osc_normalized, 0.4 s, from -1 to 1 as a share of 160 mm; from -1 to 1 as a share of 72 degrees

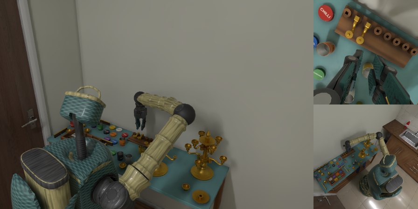R 674 229 177, 5 2 -100, 40 -92 0, 22. Camera -463 -869 1174, 68 57 -46, 66 -75 4

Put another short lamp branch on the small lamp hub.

[0.172, 0.382, -0.304, 0.005, -0.006, -0.129, 0.60]
